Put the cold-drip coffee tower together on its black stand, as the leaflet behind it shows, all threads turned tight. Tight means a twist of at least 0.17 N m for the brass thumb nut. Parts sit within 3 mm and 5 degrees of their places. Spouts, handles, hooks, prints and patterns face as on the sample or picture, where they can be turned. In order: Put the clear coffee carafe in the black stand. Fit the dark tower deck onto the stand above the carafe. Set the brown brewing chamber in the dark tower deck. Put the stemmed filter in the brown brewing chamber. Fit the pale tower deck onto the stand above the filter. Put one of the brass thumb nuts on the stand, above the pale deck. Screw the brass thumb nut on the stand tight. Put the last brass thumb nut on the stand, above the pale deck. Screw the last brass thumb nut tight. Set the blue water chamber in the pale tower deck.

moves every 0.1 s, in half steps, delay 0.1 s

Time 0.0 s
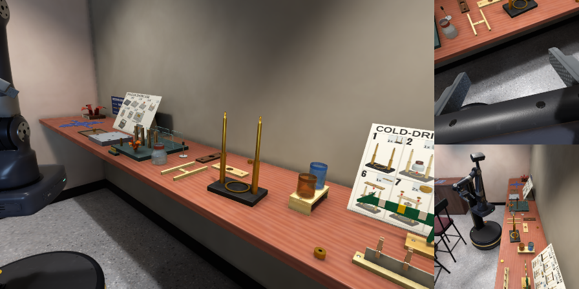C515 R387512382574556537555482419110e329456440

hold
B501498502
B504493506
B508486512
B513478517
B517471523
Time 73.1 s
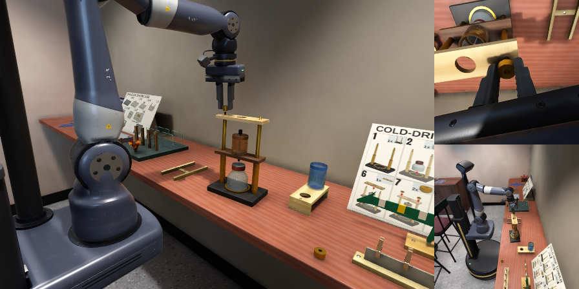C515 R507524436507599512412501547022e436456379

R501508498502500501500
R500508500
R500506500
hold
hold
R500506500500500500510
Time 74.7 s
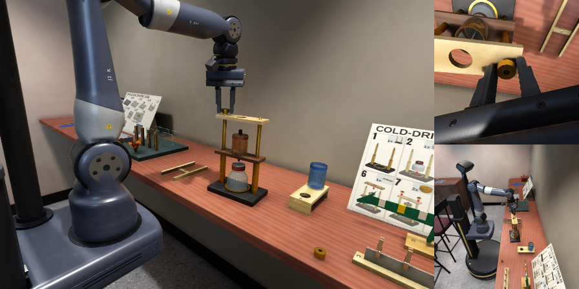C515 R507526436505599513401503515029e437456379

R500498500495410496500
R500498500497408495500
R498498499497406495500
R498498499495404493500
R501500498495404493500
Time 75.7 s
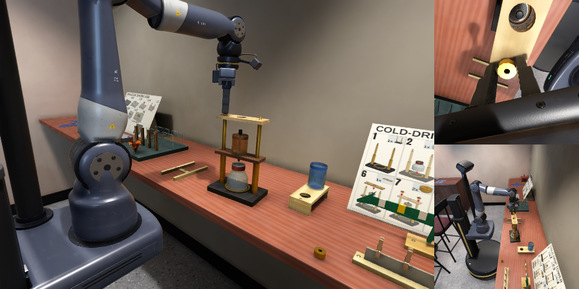C515 R507525436499600503501503400029e441457383

R500500497497438498500
R500498500498456499500
R500498500498472499500
R501500498498484499471
hold
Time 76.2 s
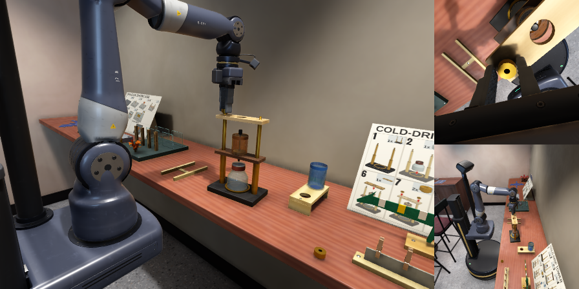C515 R507525436500600500544500410027e442457383

hold
hold
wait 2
R500498500500546500500
R500496500500594500500
R500496500500610500500
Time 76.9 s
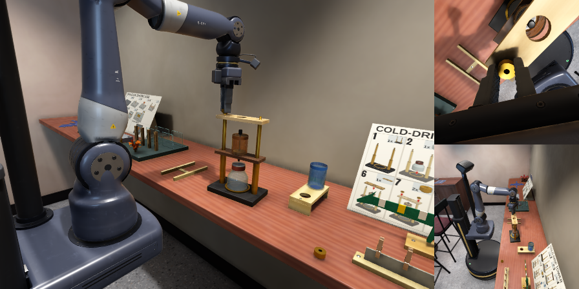C515 R507525436500600500523500403022e442457384

R500496500500612500500
R500496500500612500500
R500496500500612500500
R500496500500612500500
R500498500500612500500
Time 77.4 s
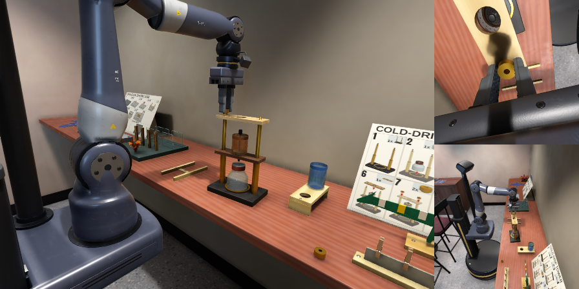C515 R507525436500600500428500431022e442457383

R502498501500612500500
R502498501500610500500
R502498501500612500500
R502498501500614500500
R502498501500612500500
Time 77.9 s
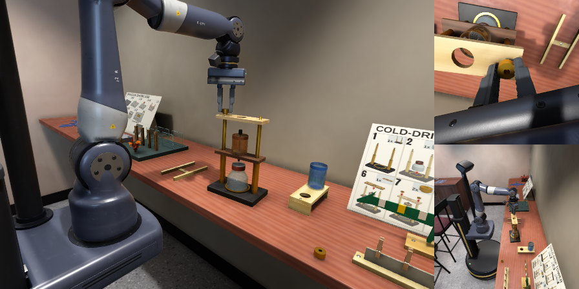C515 R507525436501600500404501528022e442457383

R502498501502612501500
R502498501500612500500
R503498500500612500500
R503498500500612500500
R503498500500612500500
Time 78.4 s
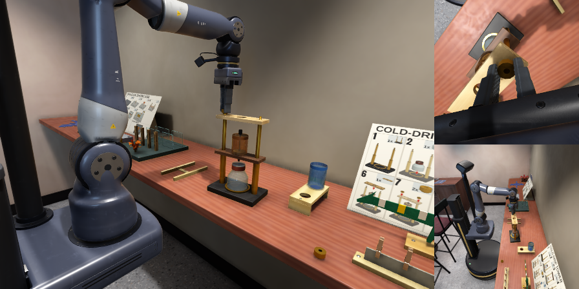C515 R507526436500600500477500597022e442457384

R503498500500612500500
R503498500500612500500
R503498500500612500500
R503498500498612499500
R501498498498610499500
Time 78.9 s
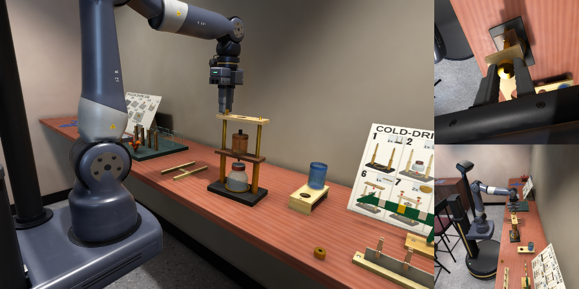C515 R507526436500600500573500569022e442457384

R501500498500614500500
R501500498500612500500
R501500498499612502500
R501500498499612502500
R501500498499604502500
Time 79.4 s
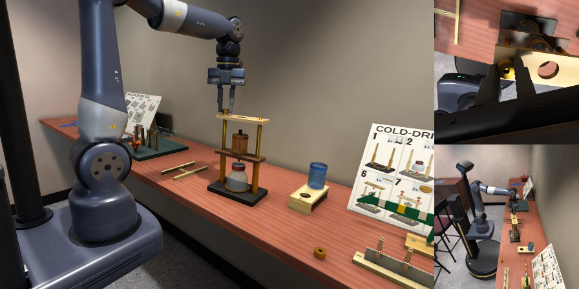C515 R507526436500600501596500471022e442457383

R501500498500564500500
R501500498500524500500
hold
hold
R501500498500500500510
R501500498500500500508
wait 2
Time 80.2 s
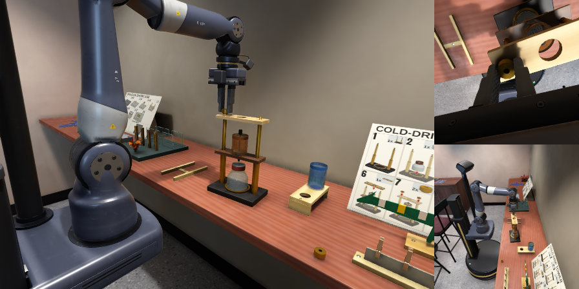C515 R507526436501600501577500436021e441457383

hold
hold
R500498500500492500500
R500498500500452500500
R500500500500412500500
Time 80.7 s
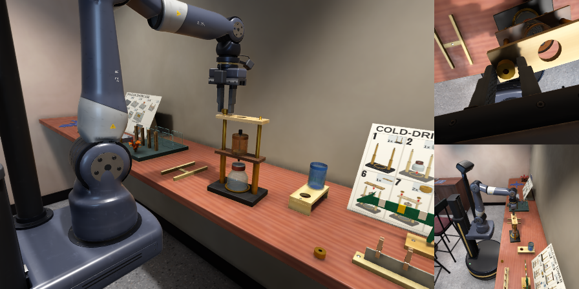C515 R508526436501600500579500438029e442457383

R500500500500394500500
R498500499500388500500
R498500499500388500500
R501498498500388500500
R501498498500388500500
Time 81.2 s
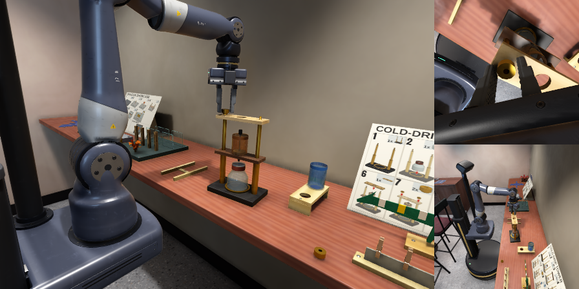C515 R507526436500600500596500527029e442457383

R501500498500388500500
R498500499500388500500
R498500499500388500500
R500500500500388500500
R501500498500388500500
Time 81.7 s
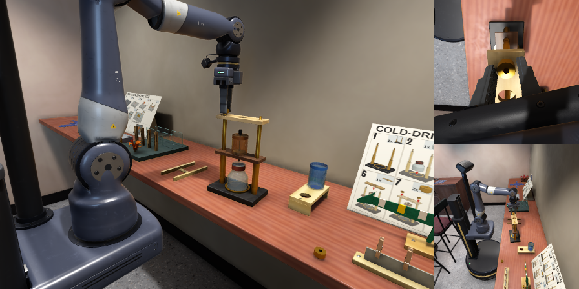C515 R507526436501600500525500597029e442457383

R501498498500388500500
R500498500500388500500
R500500500500388500500
R498500499500390500500
R500500497502388501500
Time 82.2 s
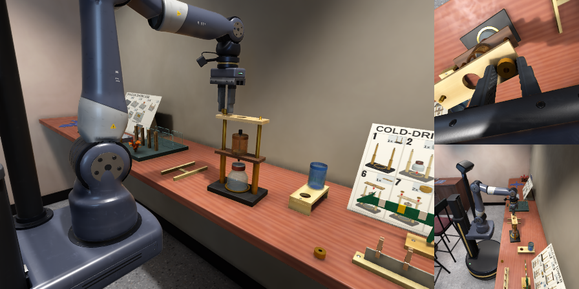C515 R508526436501600500428501570029e442457384

R501500498502386501500
R501500498501386498500
R500498500501388498500
R498498499500388500500
R500500500500388500500
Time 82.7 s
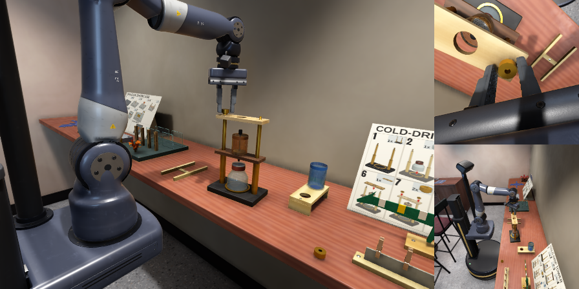C515 R508526436500600501404501473029e442457383

R500500500501388498500
R500500500501388498500
R500498497501388498500
R500500497500388500500
R500500500498388499500
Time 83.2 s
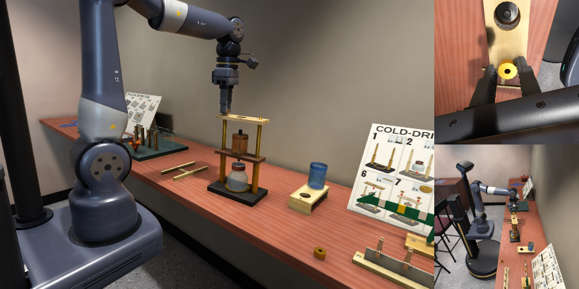C515 R508526436500600501476501403029e442457383

R500500500501396498500
R500498500500436500500
R500498497500476500500
hold
R501500498500500500470
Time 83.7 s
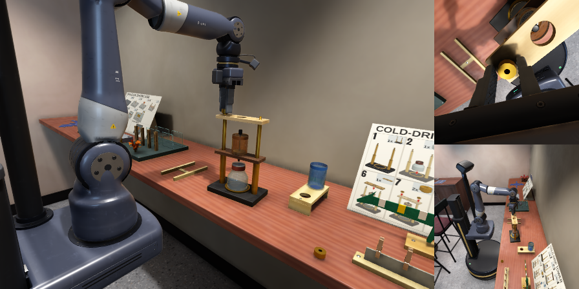C515 R507526436500600500545500411029e442457384

R500500500
hold
hold
R498500499500508500500
R498500499500546500500
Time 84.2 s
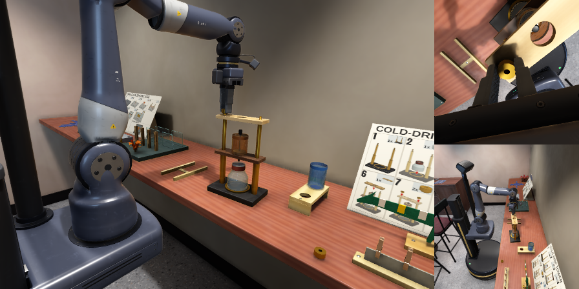C515 R508526436500600500545500411023e442457384

R500500500500588500500
R500500500500608500500
R500500500500612500500
R500500500500612500500
R500500500500612500500
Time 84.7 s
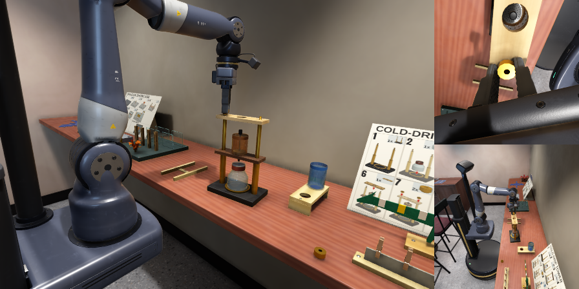C515 R508526436501600500471500404023e442457383

R500500500500612500500
R500500500500612500500
R502500501502614501500
R502500501502614501500
R502500501500612500500
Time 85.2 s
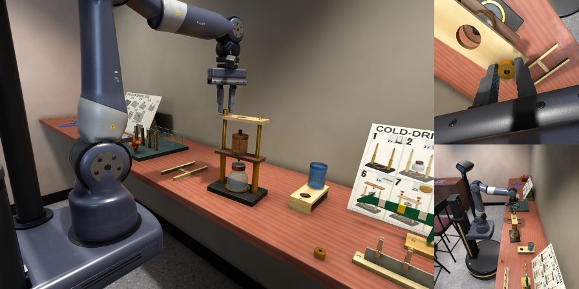C515 R507526436501600500403501477023e441457383

R502500501500610500500
R502500501502612501500
R502500501502612501500
R503500502500614500500
R503500502500612500500
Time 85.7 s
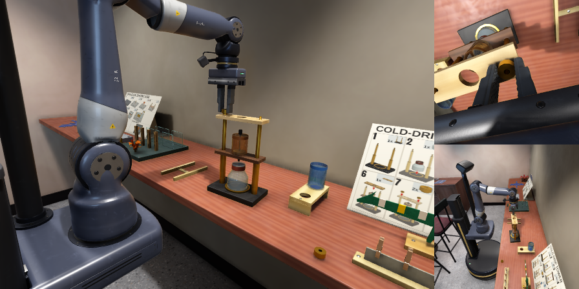C515 R507526436501600500431501573023e441457383

R504500501502612501500
R503500500502612501500
R503500500500612500500
R503500500500612500500
R503500500500612500500
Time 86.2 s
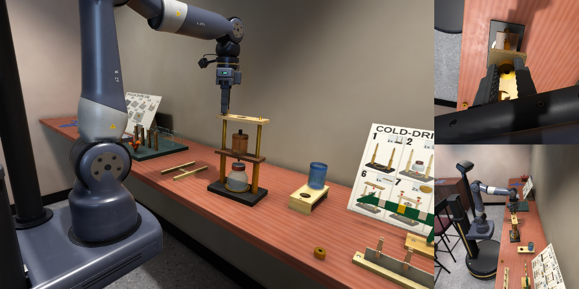C515 R507526436500600500528500596023e442457383

R504500498500612500500
R504500498500612500500
R504500498500612500500
R502500497500612500500
R502500497499612502500
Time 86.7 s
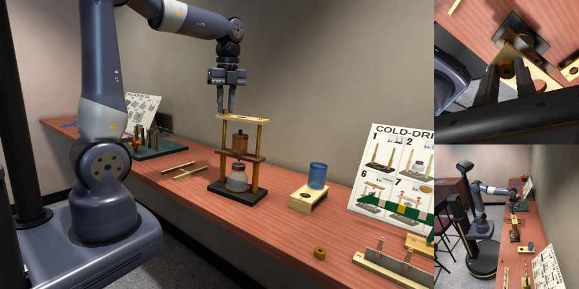C515 R507526436500600501597500523023e442457383

R501500498499610502500
R501500498500604500500
R501500498500566500500
hold
hold
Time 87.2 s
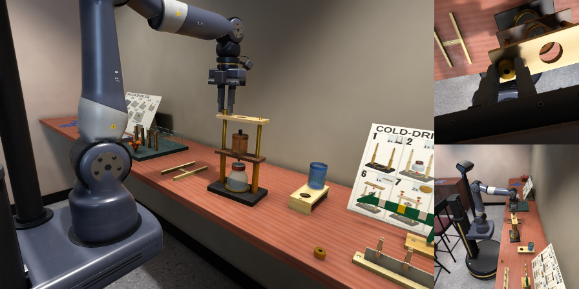C515 R507526436501600500578500438023e442457383

hold
R500500497500500500510
R500500497500500500506
hold
hold
